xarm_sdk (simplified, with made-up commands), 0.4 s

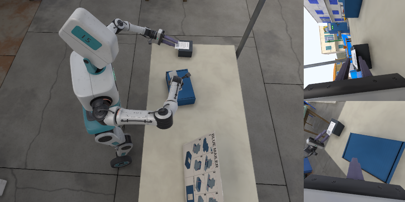R 530 24 949, 19 56 -80, 9 -83 -56, 0. L 670 401 882, 80 -56 -22, -21 8 -98, 34. Base. Camera 194 -774 2208, 10 47 -87, 96 -26 -3
right.set_servo_cartesian([530.5, 24.1, 948.8, -145.3, -12.1, -1.7])
right.set_gripper_position(0)
left.set_servo_cartesian([670.2, 401.5, 882.5, -102.5, -3.0, -124.7])
left.set_gripper_position(225)
base.move(0.0, 0.0, 0.0)

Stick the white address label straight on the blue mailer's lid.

right.set_servo_cartesian([530.7, 23.9, 948.7, -145.3, -12.1, -1.7])
right.set_gripper_position(21)
left.set_servo_cartesian([670.1, 401.5, 882.4, -102.5, -2.9, -124.7])
left.set_gripper_position(139)
base.move(-0.2, 0.0, 0.0)
